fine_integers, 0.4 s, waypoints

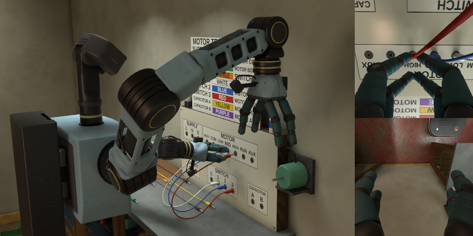R 320 -419 443, 0 0 -100, 0 100 0, 112, tips 19 -66 131, 19 66 131, -19 66 131, -19 -66 131. L 563 136 226, 98 0 -22, 0 100 0, 6, tips 19 11 131, 19 -11 132, -19 -7 132, -19 7 131. Base. Camera -310 -1211 691, 45 87 -20, 88 -47 -3
32024,-41938,44332,2,-31393,-26,11170,1858,-6587,13115,1857,6573,13120,-1857,6573,13120,-1857,-6572,13121,56312,13633,22638,23,17887,7,626,1898,1147,13130,1857,-1099,13186,-1857,-670,13157,-1857,706,13141,0,0,0

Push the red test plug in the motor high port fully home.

32009,-41944,44336,1,-31389,-24,11170,1858,-6583,13116,1857,6567,13122,-1857,6567,13123,-1857,-6567,13122,56335,13625,22631,28,17873,5,0,1889,-438,12442,1857,1321,11999,-1857,1250,12006,-1857,-1184,11995,5,-8,-1
